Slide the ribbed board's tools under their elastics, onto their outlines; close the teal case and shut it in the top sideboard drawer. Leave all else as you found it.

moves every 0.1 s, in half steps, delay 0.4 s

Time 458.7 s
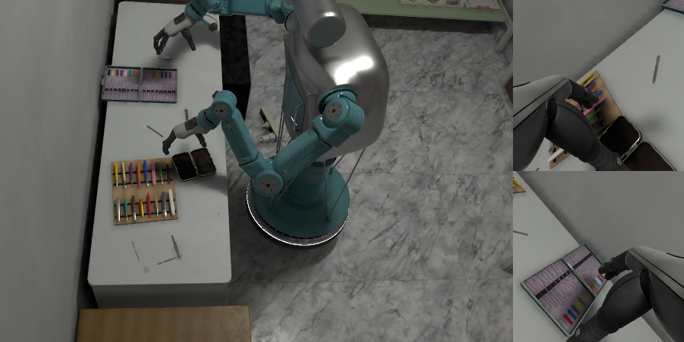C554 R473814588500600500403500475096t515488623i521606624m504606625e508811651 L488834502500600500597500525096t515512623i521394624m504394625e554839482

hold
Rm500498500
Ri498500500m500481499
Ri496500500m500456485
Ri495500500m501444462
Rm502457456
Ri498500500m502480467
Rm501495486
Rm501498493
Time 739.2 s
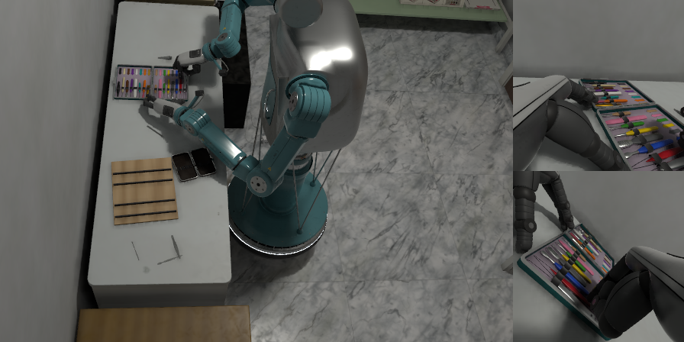C554 R478847591472596506404473492000t521544581i517548625m506543575e525808663 L466849562492557582600508504096t515512623i521394624m504393625e552836479

R495500515481500471500
R495500518483500470500
R494500517484500471500
R495500515483500472500
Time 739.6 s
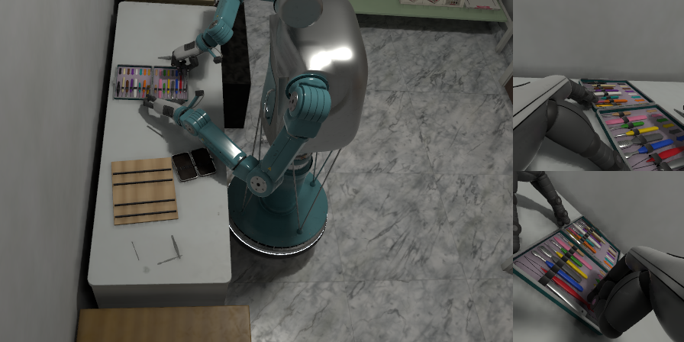C554 R477846594491600496401491494000t521544581i517548625m506543575e525801669 L466849562492557582600508504096t515512623i521394624m504393625e552836479

R497502514483500472500
R497510508489500483500
R499518499
R504516480
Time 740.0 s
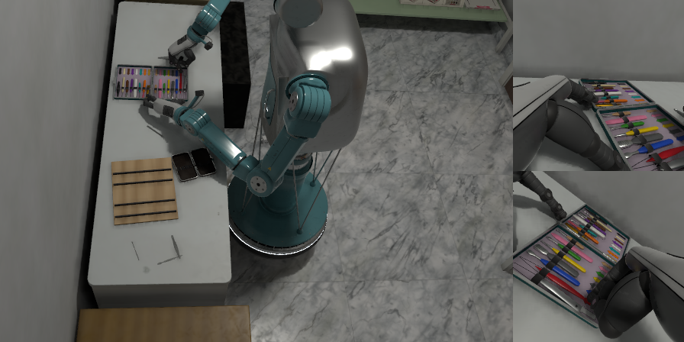C554 R477846597513598484401512494000t521544581i517548625m506543575e526794674 L466849562492557582600508504096t515512623i521394624m504393625e552836479

R504506469
R504500463
R504500469
R502500482
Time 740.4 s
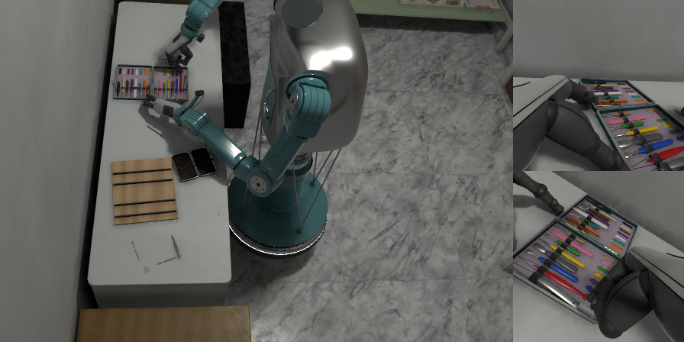C554 R477848599526594476403525493000t521544581i517548625m506543575e527793675 L466849562492557582600508504096t515512623i521394624m504393625e552836479

hold
hold
hold
R498492507
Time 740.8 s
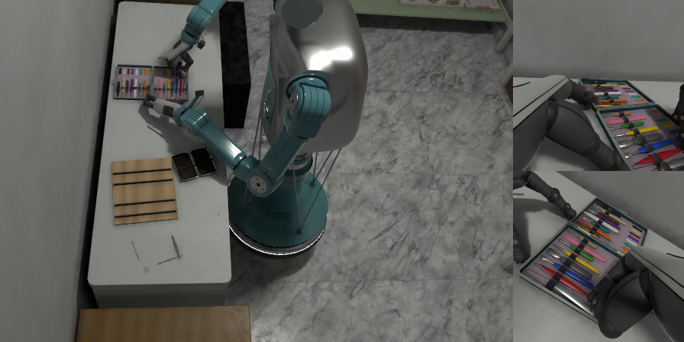C554 R478849592526594476403524493000t521544581i517548625m506543575e524797671 L466849562492557582600508504096t515512623i521394624m504393625e552836479

R499486514500500503500
R505488514506500513500
R509496510513500523500
R509498510516500526500
R509498510517500528500
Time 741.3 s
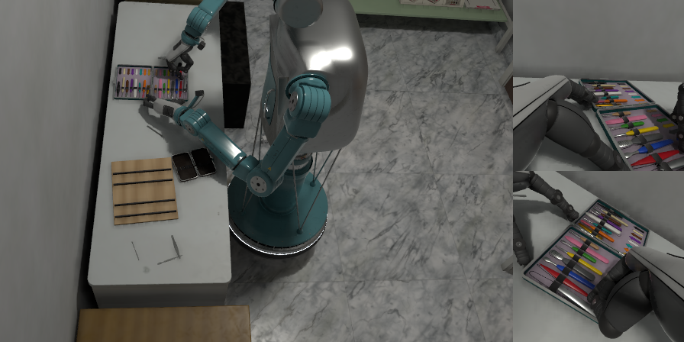C554 R478848591525594476403524493000t521544581i517548625m506543575e523797671 L466849562492557582600508504096t515512623i521394624m504393625e552836479

R512500510519500529500
R511500509517500528500
R511500509516500529500e507512499
R509502510516500529500
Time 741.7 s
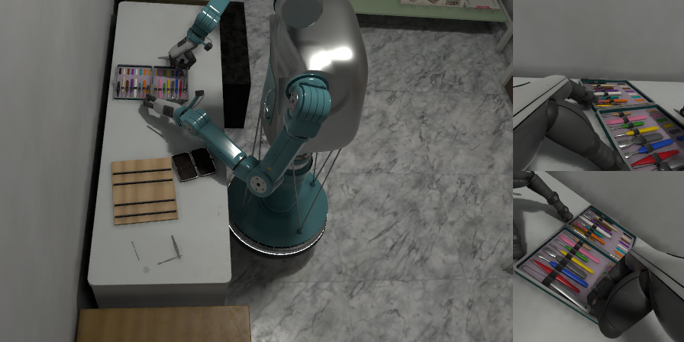C554 R479847595512598484401511494000t521544581i517548625m506543575e526796672 L466849562492557582600508504096t515512623i521394624m504393625e552836479

R509500510517500528500
R510502508516500526500
R507512502511500517500
R503520494
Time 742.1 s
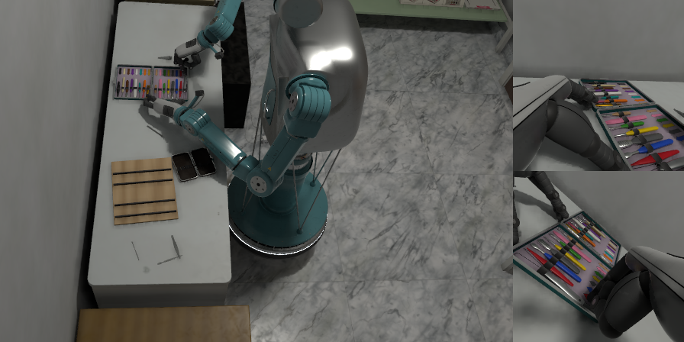C554 R480847597490599496401490494000t521544581i517548625m506543575e528799672 L466849562492557582600508504096t515512623i521394624m504393625e552836479

R501514483
R501504472
R500500467
R501500469
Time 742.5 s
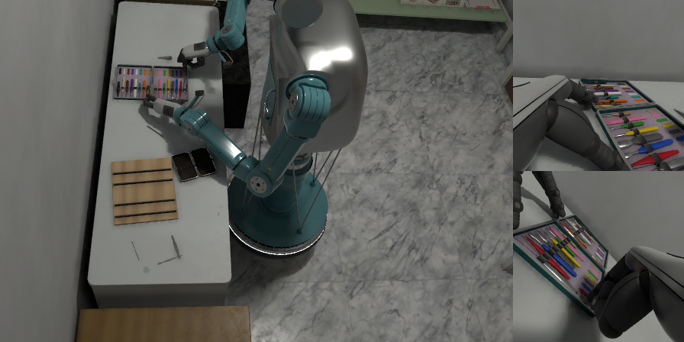C554 R481848599472596506404473492000t521544581i517548625m506543575e530803671 L466849562492557582600508504096t515512623i521394624m504393625e552837479

R501500472
R501500475
R501500486
hold
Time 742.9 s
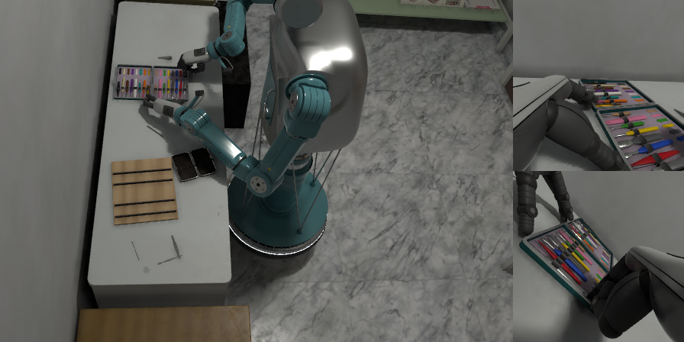C554 R481849594472596506404473492000t521544581i517548625m506543575e528808666 L466849562492557582600508504096t515512623i521394624m504393625e552837479

hold
R500500497
R502500496
hold
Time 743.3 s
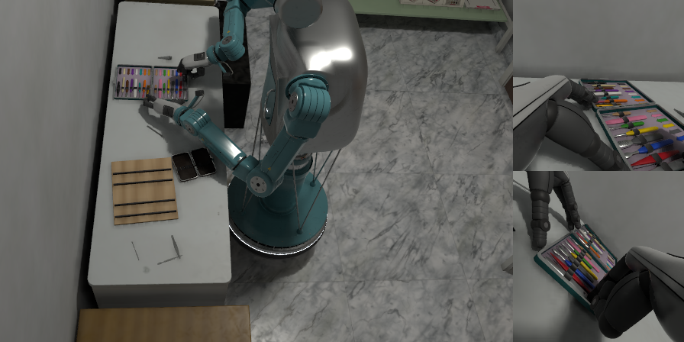C554 R482849589472596506404473492000t521544581i517548625m506543575e526812662 L466849562492557582600508504096t515512623i521394624m504393625e552837479

hold
hold
R499498501 L499496499
R494480505e491484505 L493480493
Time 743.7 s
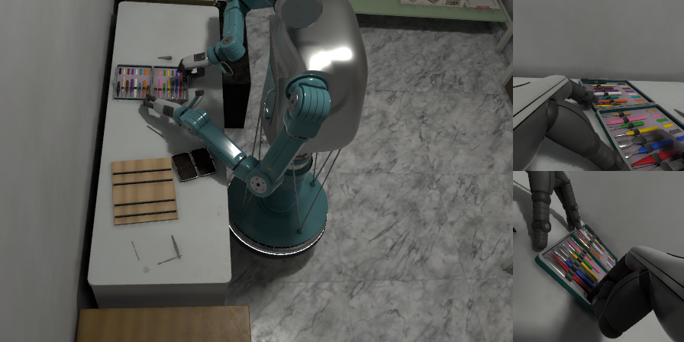C554 R482849589472596506404473492000t521544581i517548625m506543575e526812661 L466849562492557582600508504096t515512623i521394624m504393625e552837479

R484460512 L487464485497500500500
R464462520496500498500 L481470488484498501500
R444478524490498495500 L478484493470496500500
R425488528488498492500 L468490497466494501500e449484512
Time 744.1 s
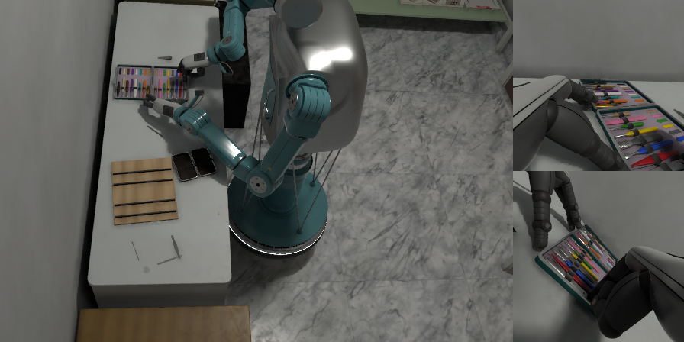C554 R482849589472596506404473492000t521544581i517548625m506543575e526812661 L466848561492557582600508504096t515512623i521394624m504393625e551837479

R417492530488498492500 L462490497466494501500e435472503
R411494530485496492500 L459492494465494500500e428464501
R408496533485496492500 L459492494463494501500e430460507
R406496534486498494500 L459492494463494501500e438462516
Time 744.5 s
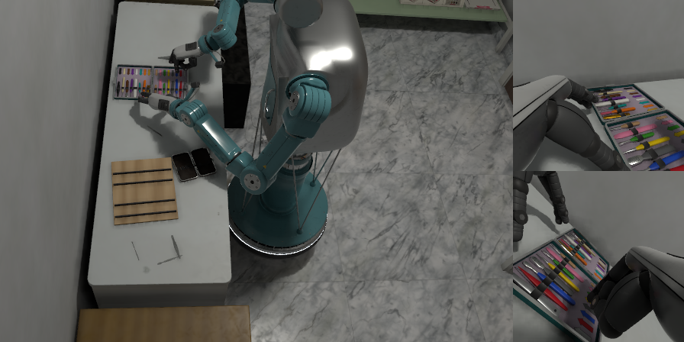C554 R473842593475597502404475492000t521544581i517548625m506543575e524805665 L462843559491568572600509505096t515512623i521394624m504393625e546835480

R407496531486498494500 L459492494465494500500
R411498530486496494500 L459492497466494501500
R414498530486496494500 L459492497466496501500
R424498526487498495500 L466492496469496501500
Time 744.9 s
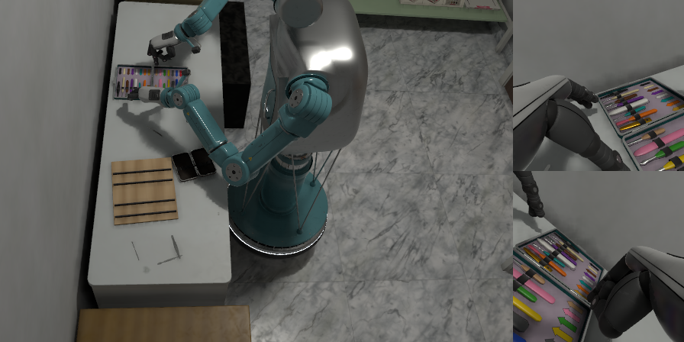C554 R453841599481598492402480493000t521544581i517548625m506543575e523797670 L453842557487585551599511507096t515512623i521394624m504393625e532828481

R441500519490498495500 L475494496477496502500
R468500510e485490492 L487498498487498501500
R490500504499500501500
hold
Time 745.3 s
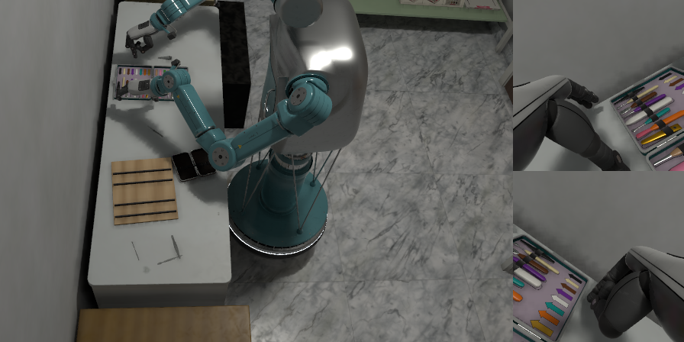C554 R434840605487597481401485492000t521544581i517548625m506543575e518794668 L444841555486595528599513508096t515512623i521394624m504393625e521820487

hold
Lt500501500
Lt517491503i501493497m500497500
Lt548462497i502480490m500484497
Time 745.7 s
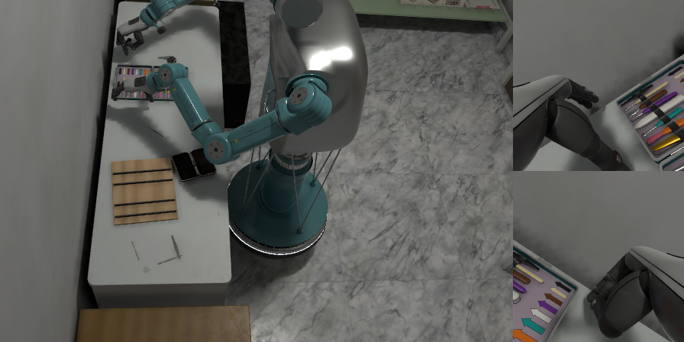C554 R428840607488597478401486492000t521544581i517548625m506543575e515792666 L441840554485597519599514508096t515512623i521394624m504393625e517817491

Lt560431479i504471482m500471491
Lt539410459i505468475m500462482
Lt497415454i504479482m500470481
Lm500483486
Lt484478488i500497496m500494494
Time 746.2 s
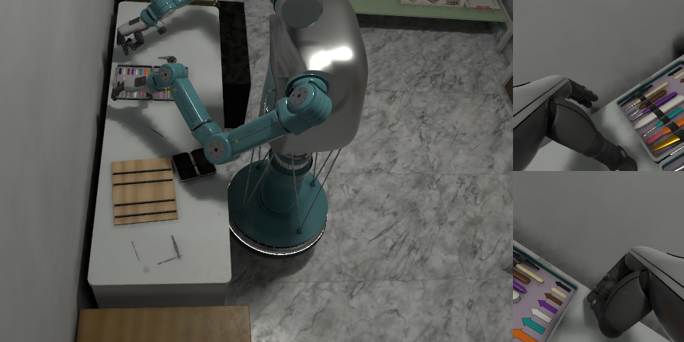C554 R428840607488597478401486492000t521544581i517548625m506543575e515792666 L441840554485597519599514508096t534503625i522389622m504389625e517817491

Lt496500502i496511511m500506505
Lt496514510i490540526m499542522
Lt487527513i491572528m500589508
Lt474539507i495580515m502595471
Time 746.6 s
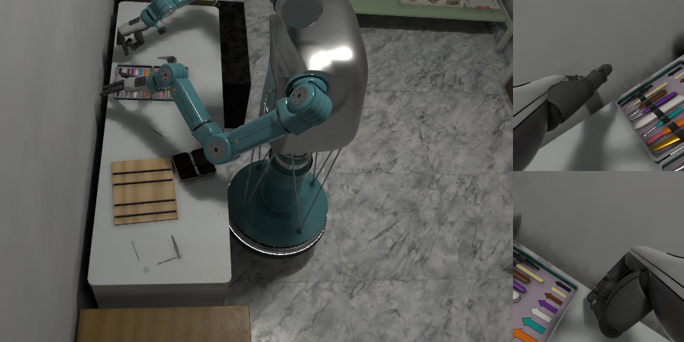C554 R428840607488597478401486492000t521544581i517548625m506543575e515792666 L441840554485597519599514508035t567404578i527358600m504350606e517817491

Lt467542495i499554503m503566453
Lt474533492i500525497m502524463
Lt485517494i500509498
Lt492508498m500501494
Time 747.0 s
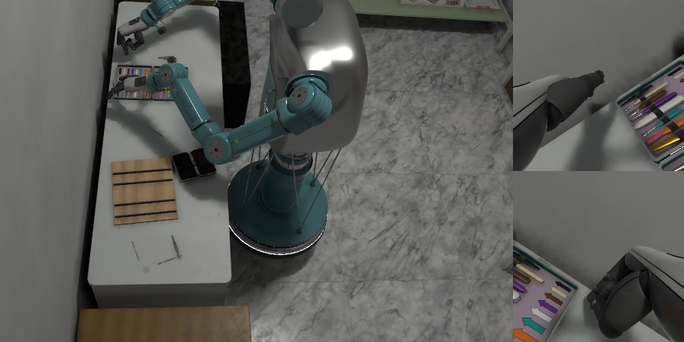C554 R428840607488597478401486492000t521544581i517548625m506543575e515792666 L441840554485597519599514508004t556411586i518393623m503391625e517817491

R497502500 L494500503t497502498m500500495
R483512496 L470508506i500502499
R469524493 L444514507i500503499
R471530494 L435520508t500501499
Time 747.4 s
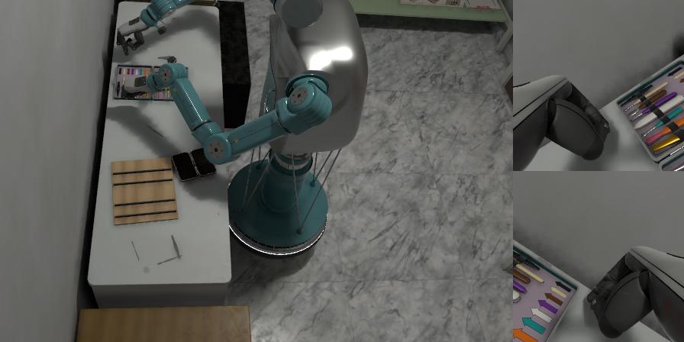C554 R428840607488597478401486492000t521544581i517548625m506543575e515792666 L441840554485597519599514508000t524453582i516447626m506456579e517817491

R480530493 L439520510e472464526
R492526494 L460526510e475468512
R495520494 L480532505e486480502
R499514493 L493526507e494490503
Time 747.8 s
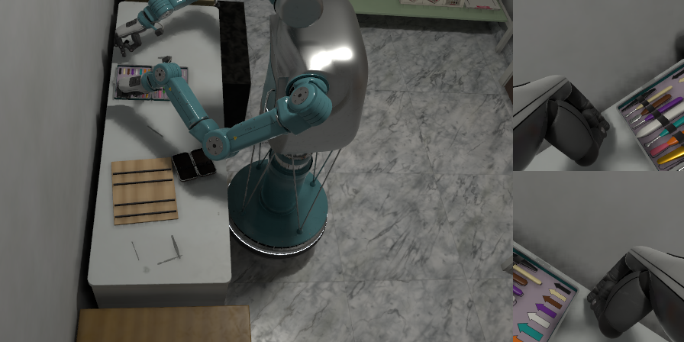C554 R425843606488597478401486492000t521544581i517548625m506543575e513794663 L435842555485597519599514508000t521455581i517451625m506456574e515815494

R500510492 L498514510e496492504
R502506490 L501506513e494492505
R502502490 L499502511e494490505
hold
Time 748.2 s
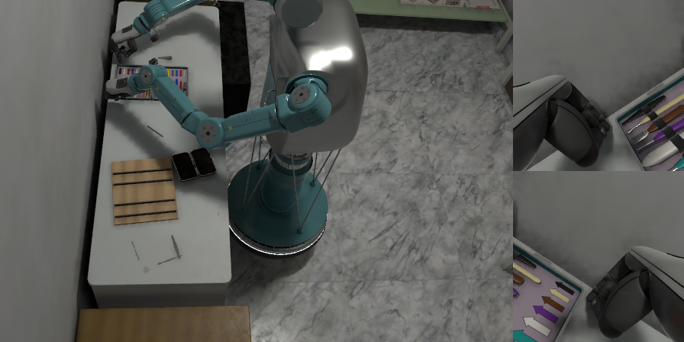C554 R422849605488597478401486492000t521544581i517548625m506543575e511796660 L426848556485597519599514508000t521456580i517452624m506456574e510808497

L500500503
R500500497
hold
R500498497 L500498503
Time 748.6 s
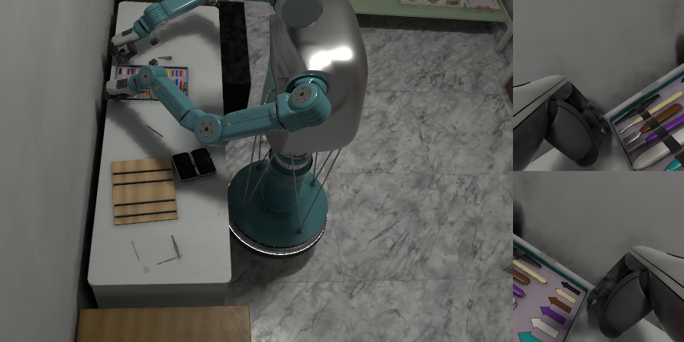C554 R422850603488597478401486492000t521544581i517548625m506543575e511797659 L426850559485597519599514508000t521456580i517452624m506456574e509806499

R500492497501500499500 L500492503
R500482497500500497500 L500482503500500497500e490484495
R502466496499500496500 L501466501502500496500e482474486
R506452497500500494500 L507452502500500494500i500501500e482472486
R514438498500500492500 L515438502500500492500
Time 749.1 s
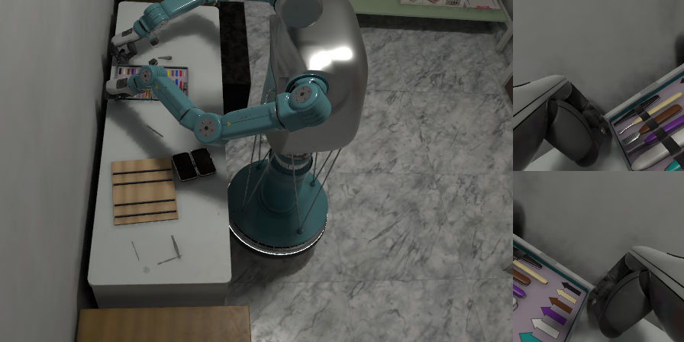C554 R422850603488597478401486492000t521544581i517548625m506543575e511797658 L426850559485597519599514508000t521456580i517453624m506456574e509806499

R524428500500498492500 L525428504502500490500i500501500
R538426500499498490500 L538426506502500490500
R551428502501500489500 L549428506501502489500
R564438501501500489500i500498499 L562438506501502489500
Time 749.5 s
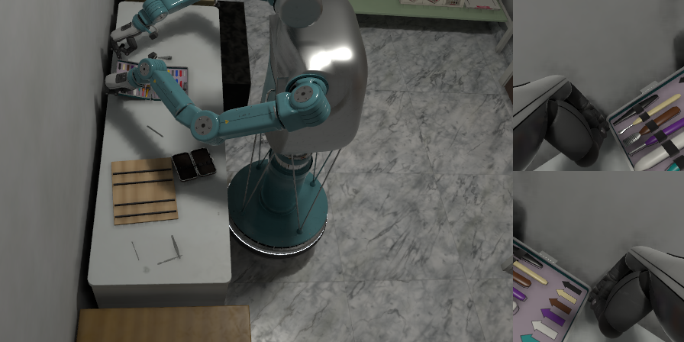C554 R423842603491597479401490493000t521544581i517549625m506543575e510794660 L427842559488597519599510508000t521456580i517452625m506456574e506802496

R572450502501500489500e523468534 L572448507501500489500
R578462502499500487500e525470534 L580464508501500489500e501498489
R583474502499498487500i500499500 L583476508502500487500e502504490
R588490504499498487500i500501500 L586492508501500486500e506510492
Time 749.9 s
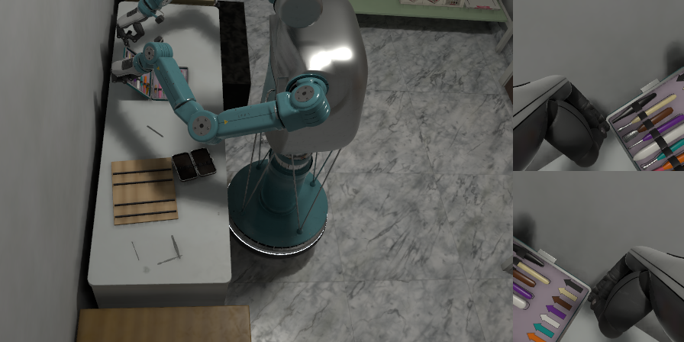C554 R432827604498598479400496493000t521544581i517549625m506543575e511788665 L436827560495598520600503508000t521456580i517452624m506456574e504798493

R588506504501500486500i500499500 L586504508499502487500e501502486
R583522502502500487500i501497499 L583520508499502487500e497492479
R578534502501498489500i500499500 L578532508502500487500e497490476
R569544502499498487500 L569542507502500487500e502498482
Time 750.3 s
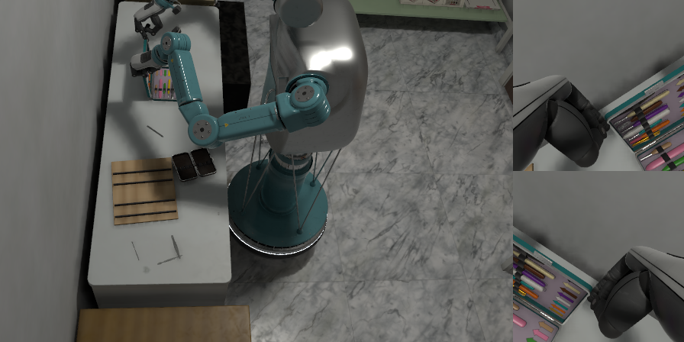C554 R450820605506598480400504492000t521544581i517549625m506543575e517782672 L453820561502598522600496508000t521456580i517452625m506456574e504799490

R561550501499500487500 L561550507501500489500e510516491
R551558502501500489500 L549558506501500489500e516528496
R541560500500500492500i500501500 L539560505501500489500
R530556500500500492500 L528556504500500492500
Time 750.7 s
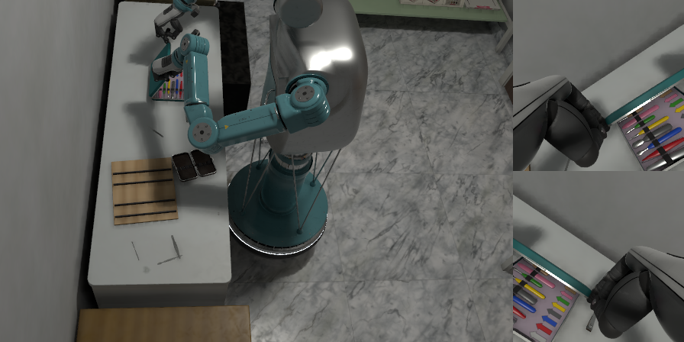C554 R467825606513597480401512492000t521544581i517547624m506543575e525780678 L471825562510597522599488508000t521456580i517452624m506456574e505798486

R520550498500498492500 L520550504500500494500
R511544498i500502501 L511542503500500494500
R509536498499500496500 L507534502
R506528497 L504526502502502496500
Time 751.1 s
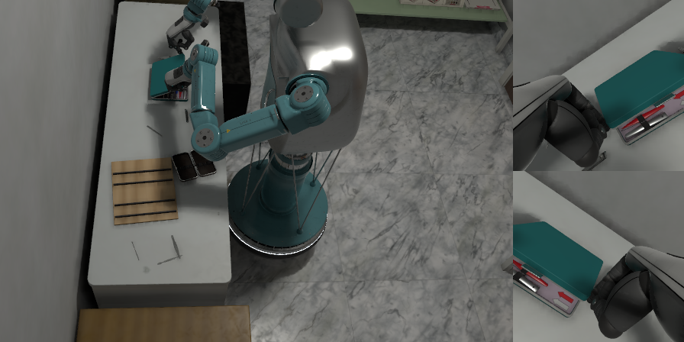C554 R477837607520596481402519493000t521544580i517546624m506543575e530782680 L481837563518596522598480508000t521456580i517452625m506456574e508803484

R503522497500500497500 L501520501
R500516497i499502500 L500516503501500499500
R500510497 L500510503
L500504503
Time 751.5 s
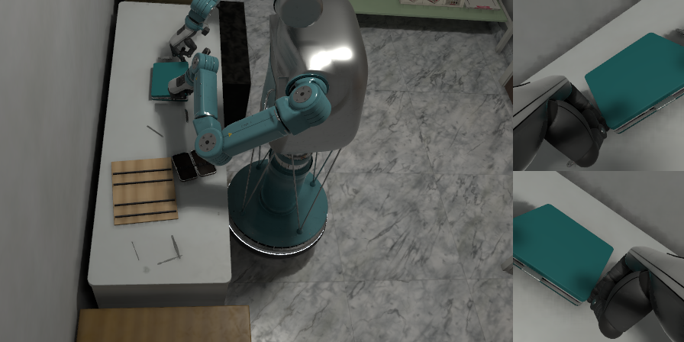C554 R480846607524595481403523492000t521544581i517547624m506543575e531784680 L483845563521595522597477508000t521456580i517452625m506456574e511808484

R501502499i499503501 L500502500
R501500504 L502500496i500501499
R500498508 L500498492
R500498508 L500498492
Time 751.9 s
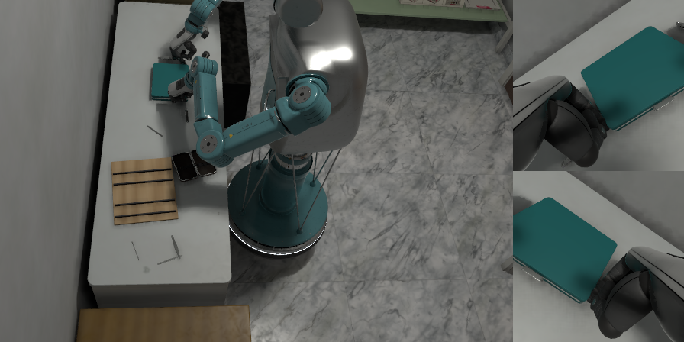C554 R480848607525595481403524492000t521544580i517547624m506543575e531786680 L483848563522595523597476508000t521456580i517452625m506456574e512809483

Ri500499500 Li500499501
hold
hold
R500488508i500499500 L502488493
